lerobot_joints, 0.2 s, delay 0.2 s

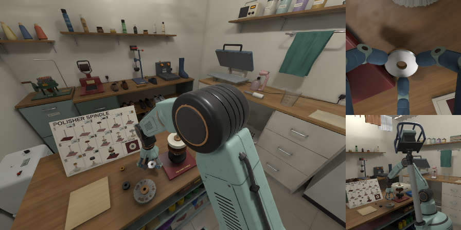R joints -8 17 105 -2 47 -18, 445 62 42, 0 0 -100, 89 45 0, 41, tips 0 -31 133, 23 13 133, -24 13 133. Torso joints 162. Base. Camera 57 163 613, 72 -44 -54, -52 -85 0
{"j1.pos": -7.7, "j2.pos": 16.9, "j3.pos": 105.0, "j4.pos": -1.9, "j5.pos": 47.2, "j6.pos": -18.2, "grip.pos": 29, "thumb_x.pos": 0.0, "thumb_y.pos": -31.2, "thumb_z.pos": 133.2, "index_x.pos": 23.1, "index_y.pos": 13.3, "index_z.pos": 132.6, "middle_x.pos": -23.6, "middle_y.pos": 13.3, "middle_z.pos": 132.6, "t1.pos": 162.4, "forward.pos": 0.0, "left.pos": 0.0, "turn_left.pos": 0.0}

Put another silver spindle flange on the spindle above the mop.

{"j1.pos": -7.3, "j2.pos": 10.2, "j3.pos": 99.9, "j4.pos": -1.6, "j5.pos": 58.8, "j6.pos": -17.4, "grip.pos": 18, "thumb_x.pos": 0.0, "thumb_y.pos": -24.3, "thumb_z.pos": 130.2, "index_x.pos": 15.8, "index_y.pos": 8.8, "index_z.pos": 128.9, "middle_x.pos": -15.7, "middle_y.pos": 8.2, "middle_z.pos": 128.6, "t1.pos": 162.4, "forward.pos": -0.1, "left.pos": 0.0, "turn_left.pos": 0.0}
